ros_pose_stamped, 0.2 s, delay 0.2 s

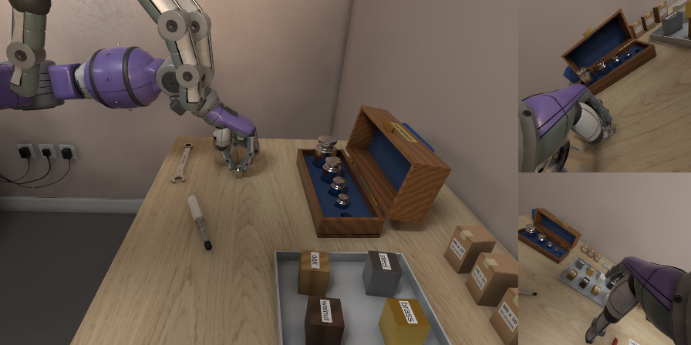R 412 82 317, 0 0 -100, 100 0 0, 96, tips 15 -12 123, 21 106 124, 4 106 125, -13 107 122. L 481 485 33, 5 1 -100, -99 -10 -5, 8, tips 16 -34 124, 24 -57 126, 6 -58 125, -10 -41 61. Camera 511 -146 380, 2 86 -50, 100 -1 3
right_pose: {position: {x: 0.4118, y: 0.0820, z: 0.3171}, orientation: {x: 0.707, y: 0.707, z: 0.000, w: 0.000}}
right_gripper: {position: 0.0960}
right_thumb: {thumb_x: 0.0149, thumb_y: -0.0120, thumb_z: 0.1231}
right_index: {index_x: 0.0211, index_y: 0.1056, index_z: 0.1242}
right_middle: {middle_x: 0.0039, middle_y: 0.1063, middle_z: 0.1253}
right_ring: {ring_x: -0.0126, ring_y: 0.1067, ring_z: 0.1216}
left_pose: {position: {x: 0.4810, y: 0.4846, z: 0.0325}, orientation: {x: -0.741, y: 0.671, z: -0.016, w: 0.018}}
left_gripper: {position: 0.0081}
left_thumb: {thumb_x: 0.0157, thumb_y: -0.0341, thumb_z: 0.1239}
left_index: {index_x: 0.0238, index_y: -0.0568, index_z: 0.1256}
left_middle: {middle_x: 0.0059, middle_y: -0.0576, middle_z: 0.1254}
left_ring: {ring_x: -0.0100, ring_y: -0.0406, ring_z: 0.0611}

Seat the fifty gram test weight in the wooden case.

right_pose: {position: {x: 0.4117, y: 0.0819, z: 0.3170}, orientation: {x: 0.707, y: 0.707, z: 0.000, w: 0.000}}
left_pose: {position: {x: 0.4828, y: 0.4826, z: 0.0417}, orientation: {x: -0.741, y: 0.671, z: -0.016, w: 0.018}}
left_gripper: {position: 0.0000}
left_thumb: {thumb_x: 0.0159, thumb_y: -0.0394, thumb_z: 0.1226}
left_index: {index_x: 0.0230, index_y: -0.0534, index_z: 0.1244}
left_middle: {middle_x: 0.0058, middle_y: -0.0547, middle_z: 0.1239}
left_ring: {ring_x: -0.0100, ring_y: -0.0416, ring_z: 0.0583}
